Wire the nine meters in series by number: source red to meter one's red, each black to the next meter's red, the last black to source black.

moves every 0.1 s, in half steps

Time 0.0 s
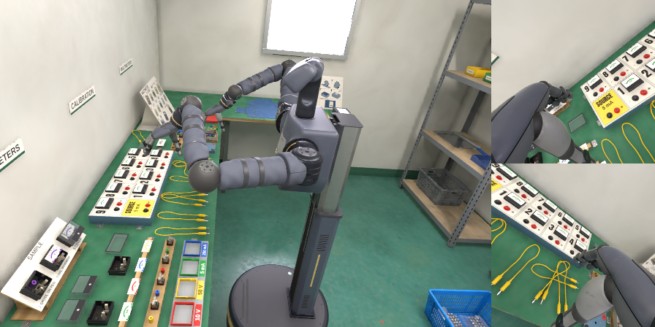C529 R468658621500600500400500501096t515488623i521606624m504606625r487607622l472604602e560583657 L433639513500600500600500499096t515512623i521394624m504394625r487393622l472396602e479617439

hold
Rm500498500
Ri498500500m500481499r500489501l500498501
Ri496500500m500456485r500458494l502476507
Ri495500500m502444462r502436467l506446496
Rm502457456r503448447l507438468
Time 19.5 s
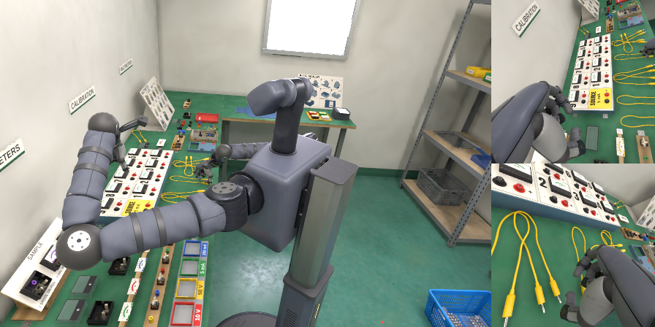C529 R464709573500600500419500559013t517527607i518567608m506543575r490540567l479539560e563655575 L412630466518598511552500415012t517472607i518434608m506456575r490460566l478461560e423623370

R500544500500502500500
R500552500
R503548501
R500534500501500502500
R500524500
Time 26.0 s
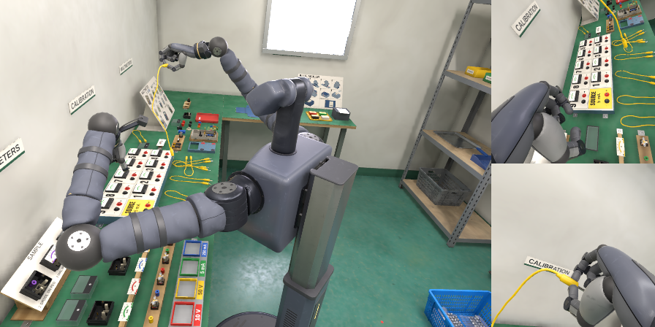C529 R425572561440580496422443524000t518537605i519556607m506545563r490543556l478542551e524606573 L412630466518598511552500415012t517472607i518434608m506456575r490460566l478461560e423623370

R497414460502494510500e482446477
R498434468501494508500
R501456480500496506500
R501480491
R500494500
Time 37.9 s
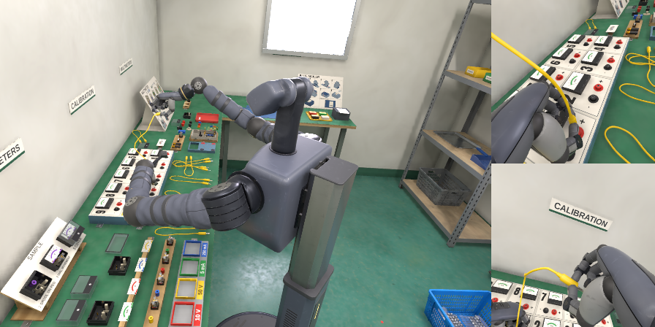C529 R413628574464589473407467517000t518536605i519556607m506545563r490543556l478542551e522631571 L408703555528589535573503432001t517465607i519443609m506455562r490457556l478459551e429655443

hold
hold
hold
hold
hold
L503502501
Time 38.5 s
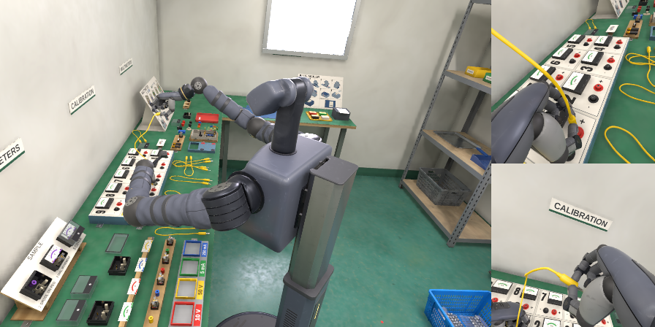C529 R413628574464589473407467517000t518536605i519556607m506545563r490543556l478542551e522631571 L408703555528589535573503432001t516465606i519443609m506455562r490457556l478459551e429655443

L503506501
L503508501
L502506499t505479487i505522482
L502506499
L499506498
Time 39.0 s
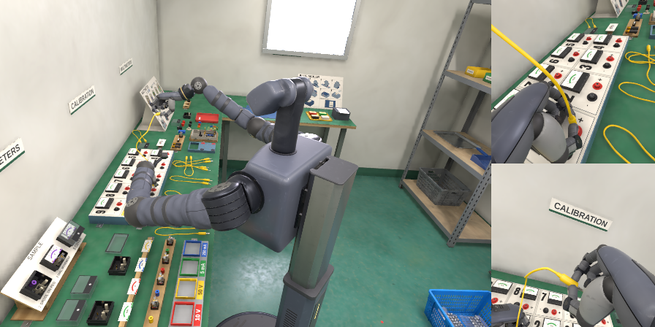C529 R413628574464589473407467517000t518536605i519556607m506545563r490543556l478542551e522631571 L409705556528589535573503432001t516465607i519443609m506455562r490457556l478459551e429656443

L500508500
L500508500
L500508500
L499508498
L500510500
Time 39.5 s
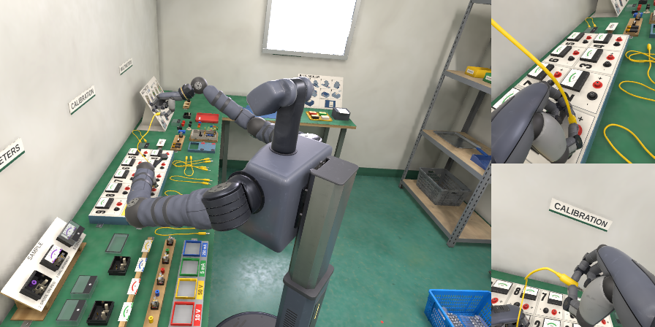C529 R413628574463589473407467517000t518536605i519556607m506545563r490543556l478542551e522631571 L409706556528589535573504432001t516465606i519443609m506455562r490457556l478459551e430657443

L500510500
L502510499
L501512497
L500514500
L500510500
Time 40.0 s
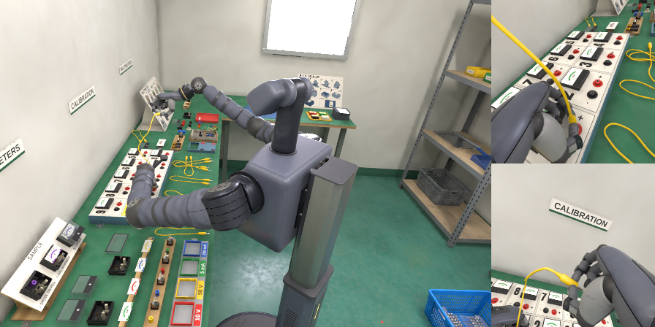C529 R413628574464589473407467517000t518536605i519556607m506545563r490543556l478542551e522631571 L409707556528589535573504432001t517465606i519443609m506455562r490457556l478459551e430657444

hold
hold
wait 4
L502508499
L502510499
L502516499
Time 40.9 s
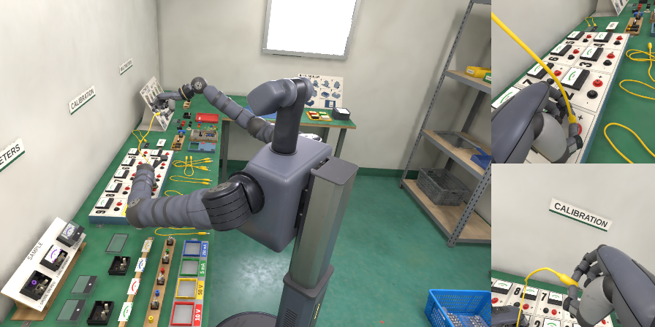C529 R413627574463589473407467517000t518536605i519556607m506545563r490543556l478542551e522631571 L409707556528589536573504432001t517465606i519443608m506455562r490457556l478459551e430657444

L502518499
R498502501 L502520499
L500522500
L502522499
L502522499
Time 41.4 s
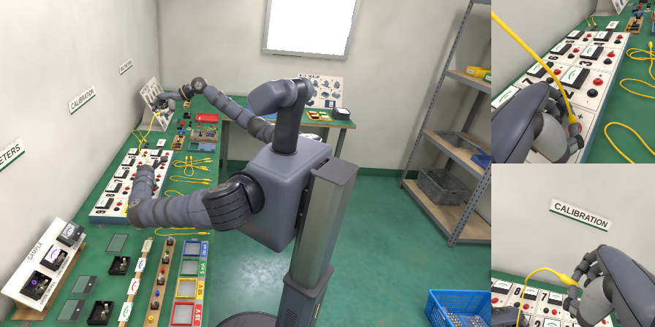C529 R413628573463589473407467517000t518536605i519556607m506545563r490543556l478542551e522631571 L409709556528589536573504432002t519466607i519444608m506455562r490457556l478459551e431658444

L502520499
hold
L502514499
Rt501516493i505480482 L502516499
L501518497
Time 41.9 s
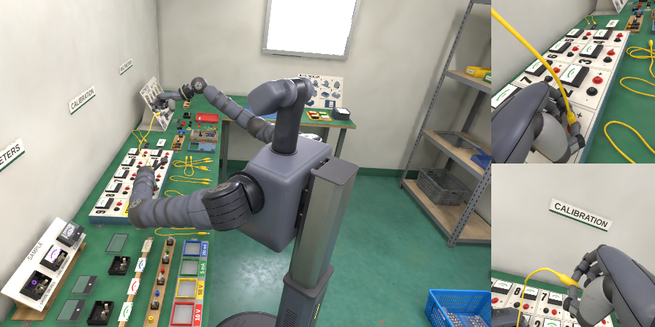C529 R413627573463589473407467517000t518536605i519556607m506545563r490543556l478542551e522631571 L409710556528589536573504432001t520466607i519444607m506455562r490457556l478459551e431658444

hold
hold
hold
hold
L500502500t500480489i504520486
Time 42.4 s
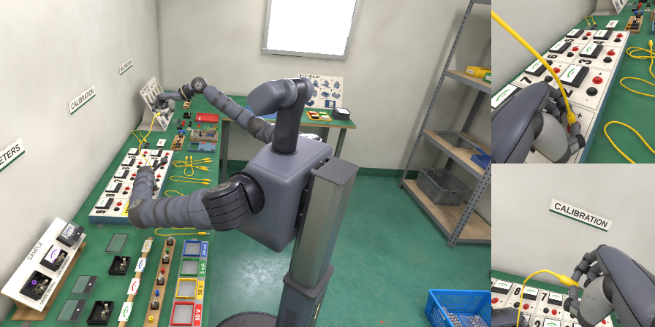C529 R413628573463589473407467517000t517536605i519556607m506545563r490543556l478542551e522631571 L409710556528589536573504432001t520466607i519444607m506455562r490457556l478459551e431659444

L501504497t500486493i503514491
Lt500495498i501505497
L503504497t500501500i500499500
Lt500502500i500498500
Lt501504501i500497500
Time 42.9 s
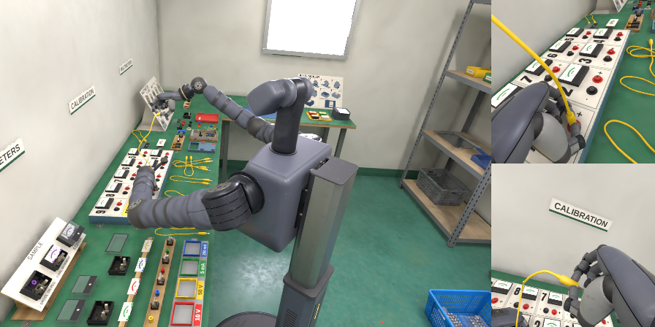C529 R413628574464589473407467517000t517536605i519556607m506545563r490543556l478542551e522631571 L409710556528589535573503432004t520467607i519442607m506455562r490457556l478459551e431659444

Lt500504501
Lt500502500i500498500
Lt499500499i499497500m500501502r500501502l500501501
Lt498499499m500501506r500503503l501502503
L500488500493502505500r500502506l501502505
L500478500488502509500m500500506r500501504
